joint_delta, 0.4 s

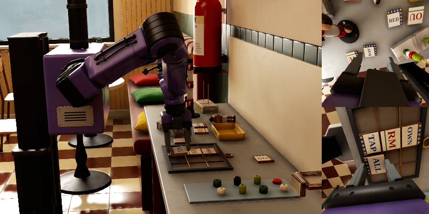R joints 126 26 51 128 85 60 -19, 359 -63 812, 6 7 -100, 100 3 6, 54. L joints 146 115 47 124 -57 -124 39, 375 447 868, 15 -6 -99, -35 -94 1, 72. Torso joints 647. Base. Camera 230 -1532 1296, 5 97 -23, 100 -6 -2

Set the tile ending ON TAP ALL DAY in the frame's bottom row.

R486491490498483486517495 L501589421495302603560500 B500500500
